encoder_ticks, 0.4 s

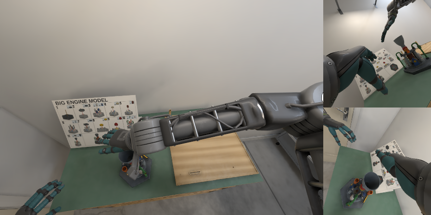R joints 107 22 -103 116 76 -46 45, 405 107 263, 0 3 -100, 51 86 3, 28, tips 58 103 74, 27 143 97, 4 150 106, -17 140 103. L joints 93 131 -137 126 12 40 38, 299 376 149, 64 -42 -64, -55 34 -76, 96, tips 15 12 123, 21 -106 124, 4 -106 125, -13 -107 122. Torso joints 503. Base. Camera 235 -9 721, 62 -8 -78, -12 -99 0
3270,2299,879,3370,2911,1521,2561,28,58,103,74,27,143,97,4,150,106,-17,140,103,3101,3543,487,3479,2182,2507,2476,96,15,12,123,21,-106,124,4,-106,125,-13,-107,122,503,0,0,2048

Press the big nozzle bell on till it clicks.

3228,2339,864,3414,2784,1581,2604,29,56,104,75,27,143,97,4,153,102,-18,144,98,3101,3544,487,3479,2182,2507,2476,96,15,12,123,21,-106,124,4,-106,125,-13,-107,122,503,0,0,2048
